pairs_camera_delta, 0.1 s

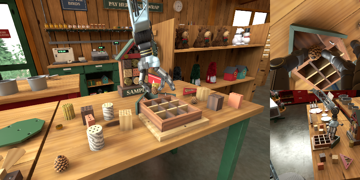R 105 -8 671, 26 93 27, 94 -18 -30, 31, tips 0 -28 175, 30 95 176, 0 26 177, -30 95 176. Base. Camera 325, -5 -94 -33

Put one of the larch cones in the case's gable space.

position x=+2 y=+19 z=+6 grip=-15 thumb thumb_x=+0 thumb_y=+5 thumb_z=-1 index index_x=+0 index_y=+0 index_z=+0 middle middle_x=+0 middle_y=-9 middle_z=-2 ring ring_x=+0 ring_y=-1 ring_z=+0 | base forward=+0 left=+0 turn_left=+0.0
